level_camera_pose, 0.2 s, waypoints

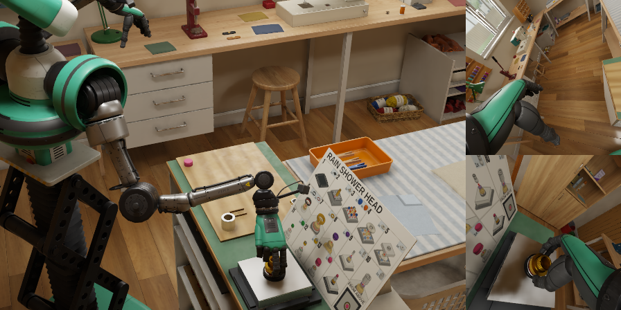R 109 1097 1134, -1 100 0, 15 0 -99, 49, tips 15 14 124, 24 78 125, 6 78 125, -10 43 56, -22 41 51. L -328 784 1880, 0 100 0, -61 0 -79, 96, tips 15 12 123, 21 -106 124, 4 -106 125, -13 -107 122, -28 -104 102. Base. Camera 1189, 0 56 83, 100 0 0
R527774533499600500515500401049t500500500i500500500m500500500r500500500l500500500 L418696720500600500439500421096t500500500i500500500m500500500r500500500l500500500 B500500500

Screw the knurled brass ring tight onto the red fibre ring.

R527774533499600500519500402053t500498500i500503500m500503500r500499501l501500500
